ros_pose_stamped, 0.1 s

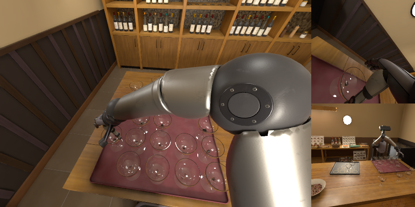R 359 235 1062, 0 0 -100, 36 93 0, 81, tips 12 -19 99, 18 97 100, 4 98 101, -10 98 97. Base. Camera 130 10 1497, 68 9 -72, 13 -99 0
pose: {position: {x: 0.3586, y: 0.2352, z: 1.0622}, orientation: {x: -0.182, y: -0.983, z: 0.002, w: 0.001}}
gripper: {position: 0.0806}
thumb: {thumb_x: 0.0124, thumb_y: -0.0189, thumb_z: 0.0991}
index: {index_x: 0.0179, index_y: 0.0968, index_z: 0.0999}
middle: {middle_x: 0.0037, middle_y: 0.0981, middle_z: 0.1007}
ring: {ring_x: -0.0103, ring_y: 0.0979, ring_z: 0.0974}
base: {forward: 0.0000, left: 0.0000, turn_left: 0.000}

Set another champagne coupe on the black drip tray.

pose: {position: {x: 0.3585, y: 0.2349, z: 1.0608}, orientation: {x: -0.182, y: -0.983, z: 0.002, w: 0.001}}
thumb: {thumb_x: 0.0122, thumb_y: -0.0190, thumb_z: 0.0987}
index: {index_x: 0.0180, index_y: 0.0973, index_z: 0.0996}
ring: {ring_x: -0.0103, ring_y: 0.0980, ring_z: 0.0973}
base: {forward: -0.0002, left: -0.0002, turn_left: 0.000}
